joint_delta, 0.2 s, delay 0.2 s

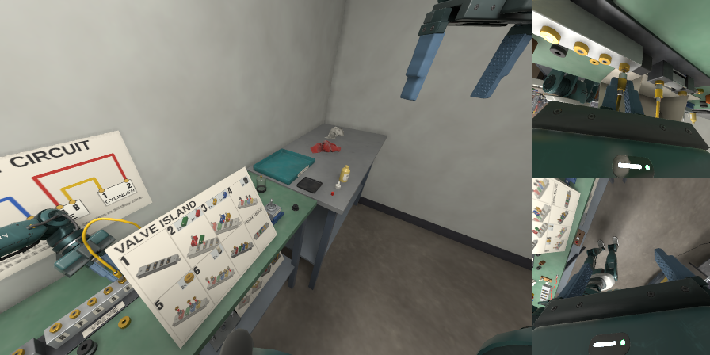R joints -11 139 39 86 -41 108 -154, 366 -311 1400, 0 0 -100, 0 -100 0, 110. L joints 74 58 -99 59 -48 87 56, 436 373 934, -29 -61 -74, 90 -43 -1, 14. Torso joints 489. Base. Camera 117 -11 1437, 83 -11 -55, -13 -99 0

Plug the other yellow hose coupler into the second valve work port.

R497503501497501500500500 L486490498485500494490486 B500500500
